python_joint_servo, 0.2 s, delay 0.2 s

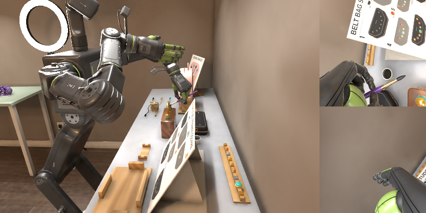R joints 86 37 -50 142 -135 88 -8, 412 -20 509, 45 89 -2, 82 -43 -38, 96, tips 15 -12 123, 21 106 124, 4 106 125, -13 107 122, -28 104 102. L joints 97 55 -97 124 72 -68 25, 427 175 210, 0 27 -96, -72 67 19, 0, tips 18 -35 106, 20 -54 108, 7 -45 63, -10 -43 56, -22 -42 51. Torso joints 456. Base. Camera 557 -863 577, -21 91 -35, 98 21 -5
right.servo_j([1.500, 0.653, -0.880, 2.476, -2.358, 1.545, -0.142])
right.gripper.move(0.096)
right.move_thumb(0.015, -0.012, 0.123)
right.move_index(0.021, 0.106, 0.124)
right.move_middle(0.004, 0.106, 0.125)
right.move_ring(-0.013, 0.107, 0.122)
right.move_little(-0.028, 0.104, 0.102)
left.servo_j([1.695, 0.964, -1.689, 2.166, 1.256, -1.179, 0.443])
left.gripper.move(0.000)
left.move_thumb(0.018, -0.035, 0.106)
left.move_index(0.020, -0.054, 0.108)
left.move_middle(0.007, -0.045, 0.063)
left.move_ring(-0.010, -0.043, 0.056)
left.move_little(-0.022, -0.042, 0.051)
torso.move(0.456)
base.move(0.000, 0.000, 0.000)

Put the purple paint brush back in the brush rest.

right.servo_j([1.503, 0.652, -0.878, 2.476, -2.354, 1.546, -0.142])
left.servo_j([1.655, 0.799, -1.679, 2.275, 1.196, -1.339, 0.969])
left.move_thumb(0.018, -0.042, 0.104)
left.move_index(0.021, -0.045, 0.102)
left.move_ring(-0.011, -0.042, 0.057)
torso.move(0.455)
